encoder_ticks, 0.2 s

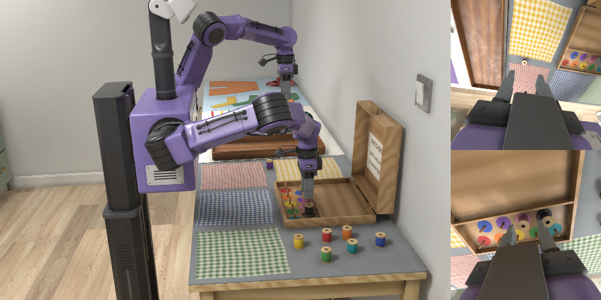R joints 112 13 58 94 -48 -74 90, 478 -14 70, 1 0 -100, 0 -100 0, 46. L joints 160 -17 -34 100 52 -87 -12, 458 368 300, 0 0 -100, 0 -100 0, 46. Torso joints 669. Base. Camera 230 -1493 762, -1 94 -34, 100 -1 -5
3325,2200,2703,3120,1505,1201,3077,46,3866,1855,1657,3191,2634,1059,1909,46,669,0,0,2048

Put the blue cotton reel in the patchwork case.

3355,2293,2685,3168,1480,1194,3039,46,3861,1861,1684,3281,2599,1186,1843,46,669,0,0,2048
